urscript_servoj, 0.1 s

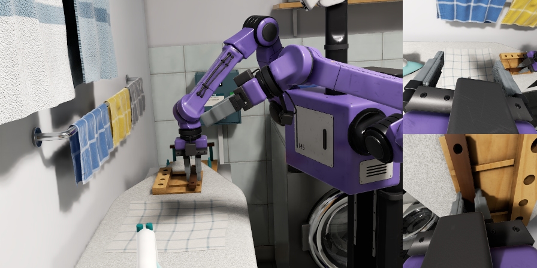R joints 163 -8 8 116 22 -54 -49, 442 -172 158, 0 0 -100, 93 -37 -1, 21. L joints 162 73 51 124 -60 -53 32, 500 191 420, 72 -51 -47, -57 -82 0, 94. Torso joints 638. Base. Camera 852 1120 612, -32 -92 -23, -94 34 -7
servoj([2.8398, -0.1442, 0.1435, 2.0219, 0.3855, -0.9407, -0.8608]) # right
rq_move(198) # right
servoj([2.8276, 1.2766, 0.8962, 2.1575, -1.0446, -0.9324, 0.5608]) # left
rq_move(0) # left
set_torso([0.638])
set_base([0.000, 0.000, 0.0000])

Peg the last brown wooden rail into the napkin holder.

servoj([2.8870, -0.1337, 0.1411, 2.0111, 0.3976, -1.0103, -0.8293]) # right
rq_move(255) # right
servoj([2.8293, 1.2783, 0.8965, 2.1593, -1.0449, -0.9340, 0.5623]) # left
set_base([0.000, 0.000, 0.0001])
